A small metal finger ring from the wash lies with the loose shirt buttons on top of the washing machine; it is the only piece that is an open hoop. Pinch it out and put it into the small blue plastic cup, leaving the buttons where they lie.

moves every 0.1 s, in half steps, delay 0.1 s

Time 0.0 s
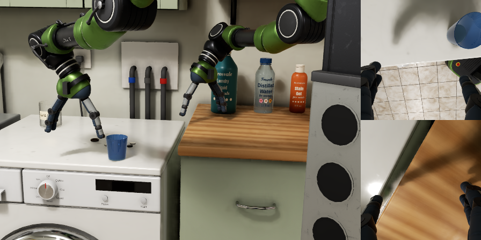C513 R521579621500600500586500550126t500425646i512574647m488574647e579509556 L434579552498600504595503468126t500575645i512426647m488426647e475500493

R501498497 L501498497
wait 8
L502496499t500499500i500501500m500501500
L505484506505492502500t500491500i500509500m500509500
L507472515512482501500t500488500i500512500m500512500
L509462529517472503500t500489500i500511500m500511500
L510458542521464504500t500489500i500511500m500511500
L512458552524460505500t500489500i500511500m500511500
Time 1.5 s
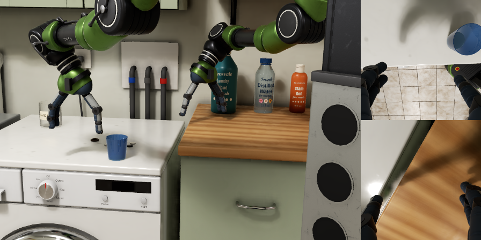C513 R521579621500600500586500550126t500425646i512574647m488574647e579509556 L435575555496599510597506478108t500563646i512438647m488438647e478503490

L514464557524458505500t500489500i500511500m500511500
L514470562526458504500t500489500i500511500m500511500
L516476565525458502500t500489498i500511497m500511497
L515480568526458504500t500489494i500511493m500511493
L515484568526458504500t500488489i500512488m500512488
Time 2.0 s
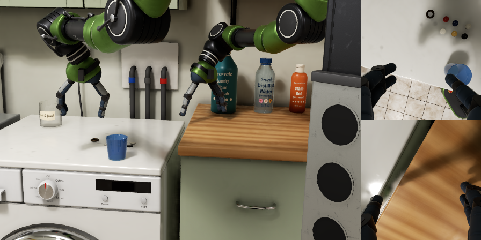C513 R521579621500600500586500550126t500425646i512574647m488574647e579509556 L437568568488596524599510509074t500547645i512455646m488455646e483506487

L515488568526458504500t500487485i500513486m500513486
L515492568526458504500t500489489i500511490m500511490
L515494568526460504500t500489494i500510495m500510495
L516498570524460505500t500500499i500499500m500499500
L516498570525460506500t500494497i500505498m500505498
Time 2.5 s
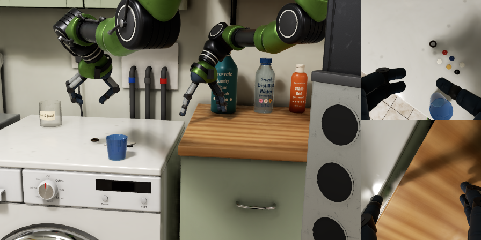C513 R521579621500600500586500550126t500425646i512574647m488574647e579509556 L440566585475590536590508542039t500529630i512472631m488472631e488508487

L516500570525458506500t500497499i500502499m500502499
L516502565524460505500t500492497i500506498m500506498
L514502562524464505500t500498500i500502500m500502500
L511502550520470504500t500498500i500502500m500502500
L510502537517476503500t500502502i500500501m500500501
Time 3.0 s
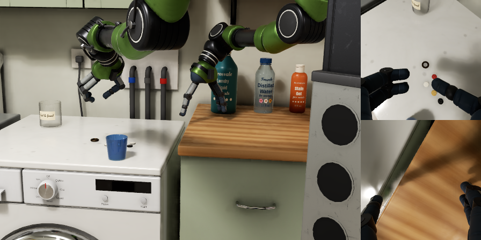C513 R521579621500600500586500550126t500425646i512574647m488574647e579509556 L442567598463583541576503564031t500524628i512476630m488476630e492509489

L508498523t500501501
L504498509
L501498502503498501500
hold
hold
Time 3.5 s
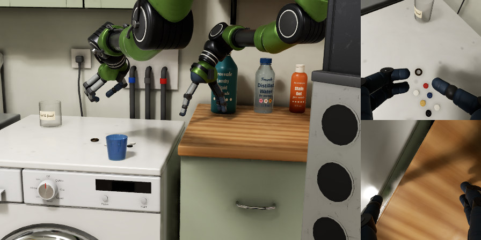C513 R521579621500600500586500550126t500425646i512574647m488574647e579509556 L443567602458581542571500571032t500525629i512476631m488476631e493508490

hold
hold
hold
L501496497
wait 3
R501496497503502501500
R499494498505506502500
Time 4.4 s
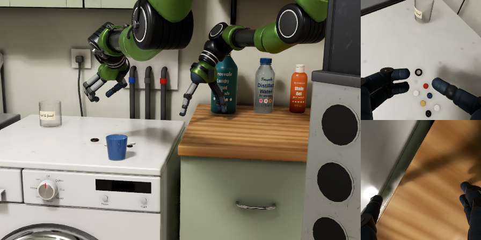C513 R521579621500600500587500550126t500425646i512574647m488574647e579509555 L443567602458581542571500571032t500525629i512476631m488476631e493509490

R499492498506508504500
R499490498508510503500
R499492498506510504500
R498494496505508502500
hold
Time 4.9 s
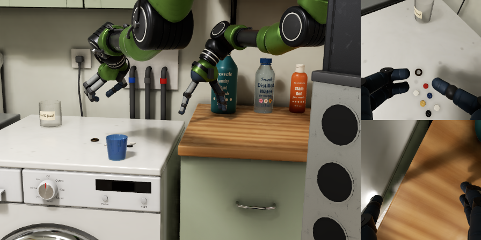C513 R521578621498600504590500544126t500425646i512574647m488574647e581511552 L443567602458581542571500571032t500525629i512476631m488476631e493509490

R499496498503502501500 L501498497
hold
hold
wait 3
R500496496
hold
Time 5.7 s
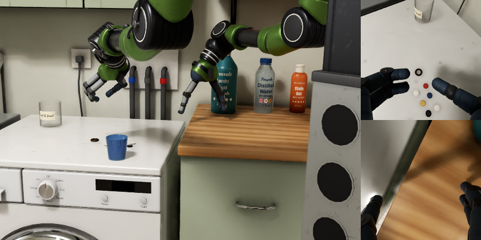C513 R520577621497600505590500544126t500425646i512574647m488574647e581511551 L443567602458581542571500571032t500525629i512476631m488476631e493509489

hold
R501498497
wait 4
Re499506503 Le497506503
Re499514503 Le499512503
R501496497e498520501 Le499520503
Re498524501 L501496497e498524501
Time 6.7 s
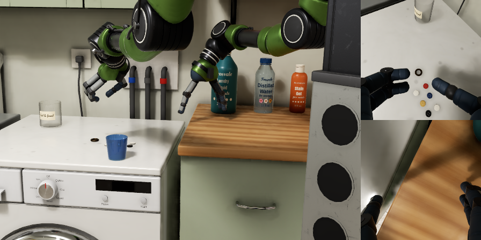C513 R520577621497600505590500544126t500425646i512574647m488574647e581513551 L443567602458580542571500571032t500525629i512476631m488476631e493510489

Re499528503 Le498528501
Re499532503 Le498534501
Re499538503 Le499538503
Re497540503 Le499542503
Re497544503 Le499544503
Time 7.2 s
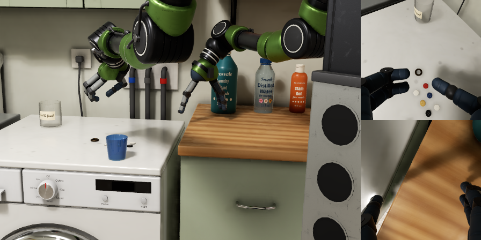C513 R520577621497600505590500544126t500425646i512574647m488574647e582521551 L443567602458580542571500571032t500525629i512476631m488476631e494518489

Re496546506 Le497546503
Re496548506 Le498548505
Re494550507 Le496550506
Re495550509 Le497550508
Re493550510 Le495550509
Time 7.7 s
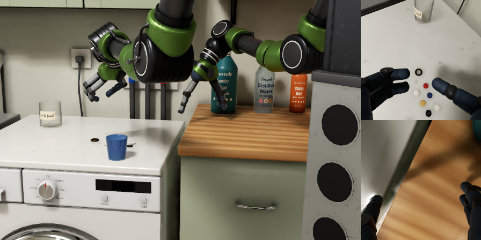C513 R520577621497600506590500544126t500425646i512574647m488574647e581531551 L443567602458581542571500571032t500525629i512476631m488476631e494528489

Re494550511 Le495548509
Re494548511 Le494548511
Re492548512 Le494548511
Re491548515 Le494548511
Re491548515 Le493548514
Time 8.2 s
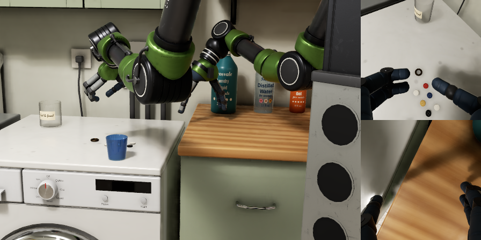C513 R520577621497600505590500544126t500425646i512574647m488574647e580541553 L443567602458581542571500571032t500525629i512476631m488476631e493539490

Re491548515 Le493546514
Re491546515 Le491546515
Re490544517 Le492544517
Re490544517 Le492544517
Re488544518 Le490542517
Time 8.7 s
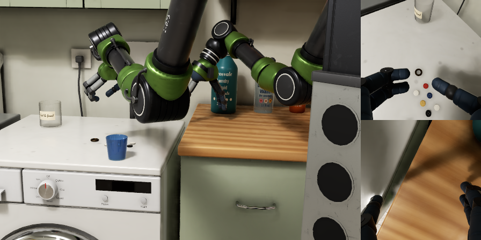C513 R520577621497600505590500544126t500425646i512574647m488574647e579551555 L443567602458581542571500571032t500525629i512476631m488476631e492549492

Re488544518 Le490542517
R501500497e490538517 L501500497e490538517
Re489532516 Le491532515
Re493524514 Le493524514
Re494520511 Le494518511
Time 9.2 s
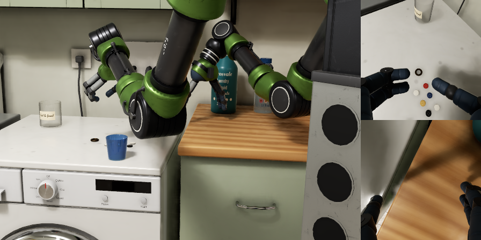C513 R520577621497600505590500544126t500425646i512574647m488574647e577559558 L443567602458581542571500571032t500525629i512476631m488476631e490557495

hold
Re495510509 Le495510509
hold
hold
hold
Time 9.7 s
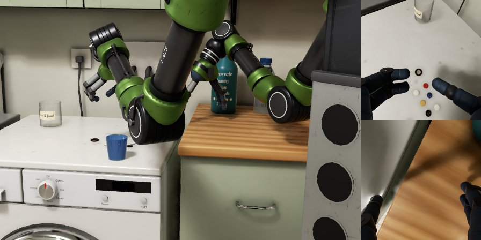C513 R520577621497600505590500544126t500425646i512574647m488574647e577561559 L443567602458581542571500571032t500525629i512476631m488476631e490559496

hold
L496510502495496494500
L492522506492490486500
L484534509486486478500
L480542513481482473500
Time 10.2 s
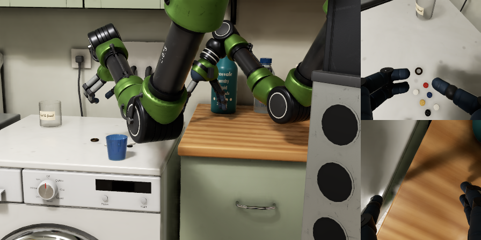C513 R520577621497600505590500544126t500425646i512574647m488574647e576561559 L442570602461585537568499574032t500525629i512476631m488476631e488557498

L480546513481480471500
L480548513480480470500
L480550513480480470500
L481550511480480470500
L483552510480478470500
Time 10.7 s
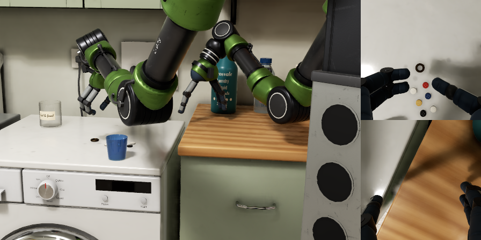C513 R520577621497600505590500544126t500425646i512574647m488574647e577561559 L437581605477596519556497583032t500525629i512476631m488476631e482549507

L484552509480480470500
L488550508481480471500
L489546505481482473500
L495538502486484478500
L497528499488488483500
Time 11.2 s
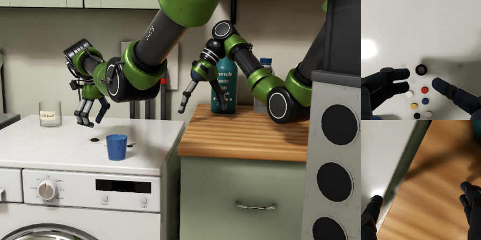C513 R520577621497600505590500544126t500425646i512574647m488574647e577561559 L435591607496600503543499590032t500525629i512476631m488476631e475537515

L499518498
hold
L501502497499498498500
hold
hold
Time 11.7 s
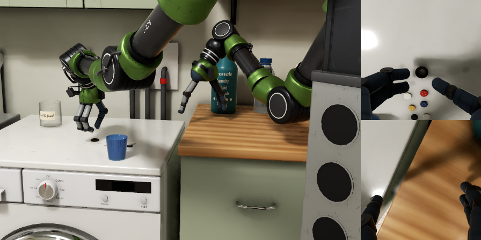C513 R520577621497600505590500544126t500425646i512574647m488574647e577561559 L435594607500600500540500592032t500525629i512476631m488476631e473533517

hold
L501514497
L502532499
L502540499
L501538497
L501530497
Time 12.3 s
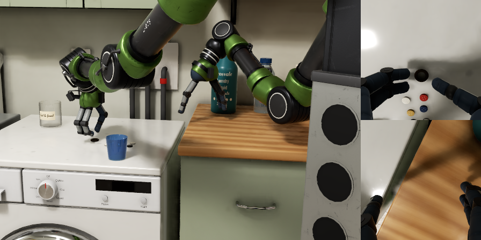C513 R520577621497600505590500544126t500425646i512574647m488574647e577561559 L435598607500600500540500592032t500525629i512476631m488476631e473532518

L503524497
hold
hold
hold
hold
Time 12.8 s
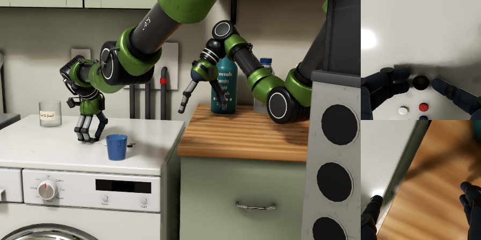C513 R520577621497600505590500544126t500425646i512574647m488574647e577561559 L435602607500600500540500592032t500525629i512476631m488476631e473531518

L500498496t500501501
L500496496t500497501i500504500m500504500
Lt500489501i500512500m500512500
Lt500497499i500502499m500502499
Lt500493497i500505498m500505498
Lt500492495i500507497m500507497
Lt500491496
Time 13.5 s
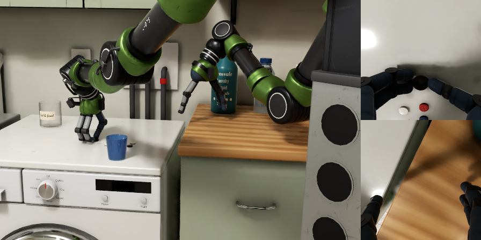C513 R520577621497600505590500544126t500425646i512574647m488574647e577561559 L435602607500600500540500592016t500516627i512483629m488483630e472531518

hold
Lm500508497
Lt500494498i500502499m500509496
L503498497t500493497i500502499m500510495
Li500502499m500511495
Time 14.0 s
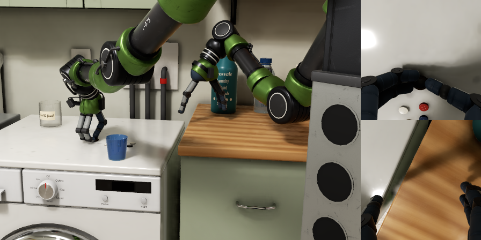C513 R520577621497600505590500544126t500425646i512574647m488574647e577561559 L435602607500600500540500592012t500515628i512490628m488482631e472531518

L503496497t500492496
L503494497i500502500
L501490497m500512495
L501486497m500513494
L502478495
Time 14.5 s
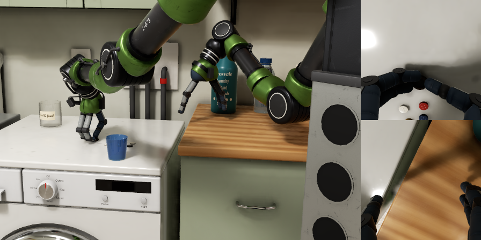C513 R520577621497600505590500544126t500425646i512574647m488574647e577561559 L435601607500600500540500592010t500514628i512492627m488481632e473531518

L502470495501500502500
L505454491504502505500
L509440485507504510500t500493497
L517426470509508516500
L527418453512508521500t500494498
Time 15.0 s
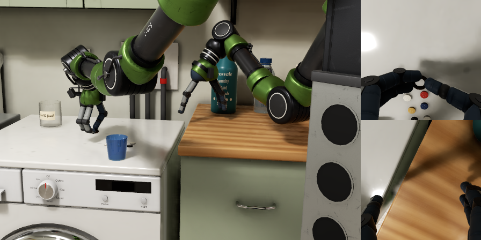C513 R520577621497600505590500544126t500425646i512574647m488574647e577561559 L436592606495600503542499591010t500514628i512492627m488482632e476539513

L538422433514510527500
L548430415515510528500i500499500
L554444401516512530500t500494497m500511494
L558458395516512530500i500499501
L559474391516512530500t500494497i500499501
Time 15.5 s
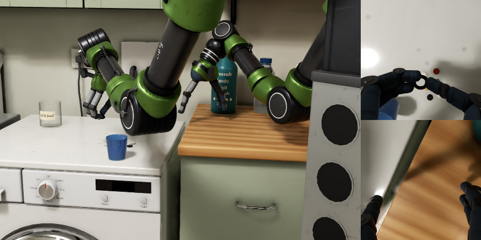C513 R520577621497600505590500544126t500425646i512574647m488574647e577561559 L445578590476596515549498587011t500515629i512492627m488483632e488558496

L560486390515510528500
L557498396514510527500t500495497
L552508405513508525500
L544518421512508521500
L534524439507506516500
